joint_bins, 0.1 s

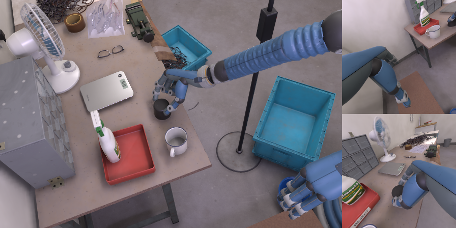R joints 116 4 -31 82 -13 15 100, 893 -644 70, 65 16 -74, 24 -97 0, 39, tips 29 31 198, 26 119 199, 11 72 102, -19 69 90. L joints 139 3 54 110 89 53 -76, 595 -76 194, 0 0 -100, -100 0 0, 154, tips 26 17 196, 37 -167 198, 7 -168 200, -22 -169 194. Torso joints 103. Camera 1040 122 1149, -13 -54 -83, -94 34 -8

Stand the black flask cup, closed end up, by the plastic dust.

128 128 128 128 128 128 128 40 130 118 130 126 138 130 128 128 128 128 128 128 128 128 128 128 128 128 128 255 128 128 128 128 128 128 128 128 128 128 128 128 128
